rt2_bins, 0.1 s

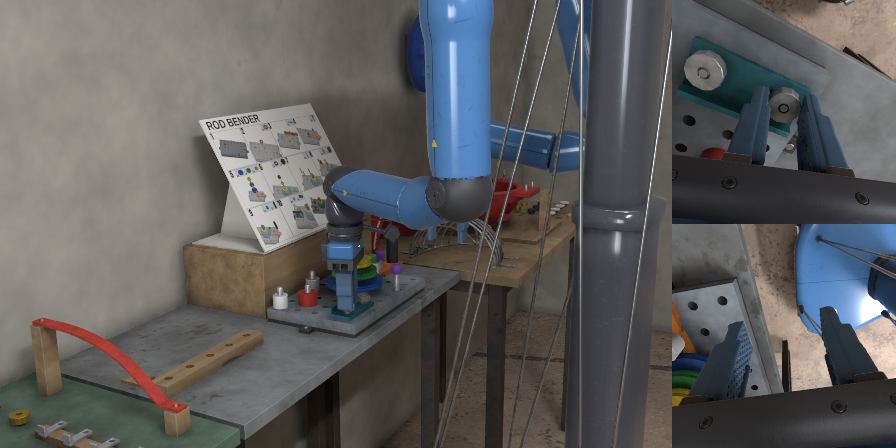R 281 -166 138, 0 0 -100, -99 -11 0, 58. L 343 113 62, -1 0 -100, -38 93 0, 26. Base. Camera -472 1233 546, 58 -78 -23, -80 -59 -2

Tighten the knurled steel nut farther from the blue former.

0 128 128 128 128 128 128 99 128 128 128 128 128 86 255 128 128 128
